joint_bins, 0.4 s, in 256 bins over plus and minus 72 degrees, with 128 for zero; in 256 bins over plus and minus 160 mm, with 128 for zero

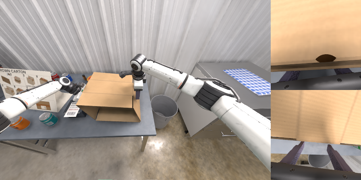R joints 73 7 -74 68 59 -90 -35, 578 -13 907, 20 1 -98, 98 3 20, 80. L joints 62 44 -77 53 113 -64 -91, 575 285 802, 11 -53 -84, -99 -9 -8, 80. Torso joints 395. Base. Head 0 46. Camera 151 0 1366, 70 0 -72, 0 -100 0

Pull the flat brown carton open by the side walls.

128 126 128 126 127 129 128 159 127 130 131 128 131 127 125 160 128 128 128 128 128 128
